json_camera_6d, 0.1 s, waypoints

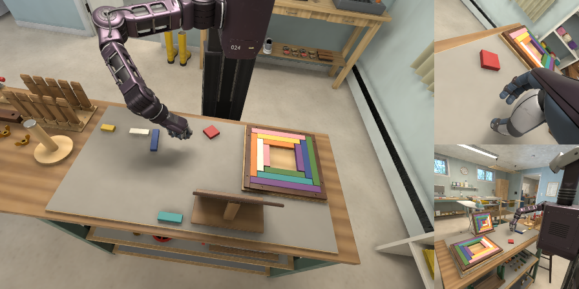R -136 -33 745, -8 59 81, 100 3 8, 31, tips 13 17 105, 20 61 106, 5 61 106, -8 34 55, -18 33 50. Base. Camera 665, 9 -58 -81
{"arm": {"position": [-0.136, -0.033, 0.745], "rotation": [-0.019, -0.809, 0.588, 0.997, 0.031, 0.075], "gripper": 0.031, "thumb": [0.013, 0.017, 0.105], "index": [0.020, 0.061, 0.106], "middle": [0.005, 0.061, 0.106], "ring": [-0.008, 0.034, 0.055], "little": [-0.018, 0.033, 0.050]}, "base": [0.000, 0.000, 0.000]}

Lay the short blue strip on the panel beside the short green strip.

{"arm": {"position": [-0.225, -0.040, 0.755], "rotation": [-0.054, -0.810, 0.584, 0.995, 0.004, 0.096], "gripper": 0.031, "thumb": [0.013, 0.017, 0.105], "index": [0.020, 0.060, 0.106], "middle": [0.005, 0.061, 0.106], "ring": [-0.008, 0.034, 0.055], "little": [-0.018, 0.033, 0.049]}, "base": [0.000, 0.000, 0.000]}
